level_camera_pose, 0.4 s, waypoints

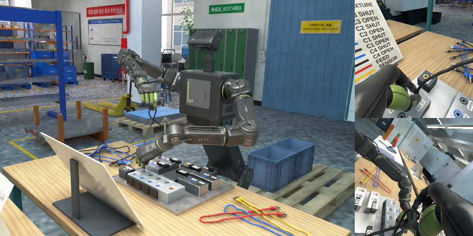R -98 299 1417, 17 91 -38, 34 -42 -84, 0, tips 18 36 106, 19 52 108, 6 45 63, -10 43 56, -22 41 51. L -131 507 1320, -15 83 54, 97 1 26, 0, tips 15 -38 125, 16 -53 126, 6 -44 71, -10 -40 63, -21 -39 56. Base. Camera 612, 1 23 97, 100 -3 0
R475575604517591462534458416000t500500500i500500500m500500500r500500500l500500500 L467627580485583554597501526000t500500500i500500500m500500500r500500500l500500500 B500500500

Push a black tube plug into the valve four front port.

R475575604517591462534458416001t500506497i501493496m500500501l501499501 L467631580485583554597500526000t507456473i511544469m500500495r500500496l500500497 B501499500
